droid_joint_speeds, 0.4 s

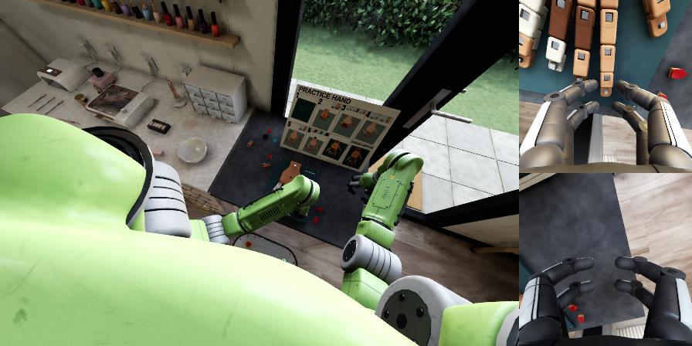R joints 11 -20 77 42 138 122 -126, 483 -276 59, 0 0 -100, -29 -96 0, 25, tips 18 -21 130, 18 20 130, -18 20 131, -18 -20 130. L joints -45 -22 37 94 131 135 -82, 311 -40 29, 2 -5 -100, 23 -97 5, 24, tips 18 21 146, 18 -19 146, -18 -18 146, -18 17 146. Torso joints 696. Base. Camera 90 23 762, 41 17 -90, 38 -93 0

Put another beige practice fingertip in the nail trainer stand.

[0.00, 0.00, 0.00, 0.00, 0.00, 0.00, 0.00, 0.81, 0.000, 0.000, 0.000, 0.000, 0.000, 0.000, 0.000, 0.000, 0.000, 0.000, 0.000, 0.000, 0.00, -0.02, 0.06, 0.00, -0.06, 0.08, -0.06, 0.82, 0.000, 0.000, 0.000, 0.000, 0.000, 0.000, 0.000, 0.000, 0.000, 0.000, 0.003, 0.000, 0.000, 0.000, 0.000, 0.000]
